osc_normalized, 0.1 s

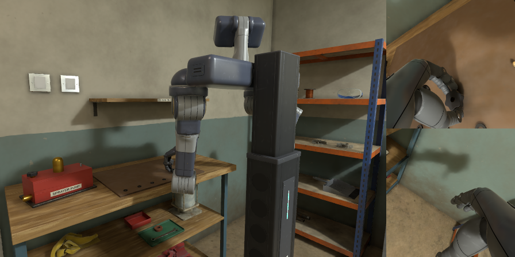R 231 -663 114, 0 0 -100, 100 0 0, 96, tips 15 -12 123, 21 106 124, 4 106 125, -13 107 122, -28 104 102. L 433 7 29, -1 1 -100, -93 -35 0, 31, tips 15 -22 124, 24 -68 125, 6 -69 125, -10 -40 66, -22 -39 59. Base. Camera -487 698 398, 74 -66 -13, -67 -74 0

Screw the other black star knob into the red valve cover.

[0.000, 0.000, 0.000, 0.000, 0.000, 0.000, -1.00, 0.000, 0.000, 0.000, 0.000, 0.000, 0.000, 0.000, 0.000, 0.000, 0.000, 0.000, 0.000, 0.000, 0.000, 0.000, 0.000, 0.000, 0.000, 0.000, 0.000, 0.000, 0.71, 0.000, 0.000, 0.000, 0.000, 0.009, 0.000, -0.002, 0.009, 0.000, 0.000, 0.000, 0.000, 0.000, 0.000, 0.000, 0.000, 0.000, 0.000]
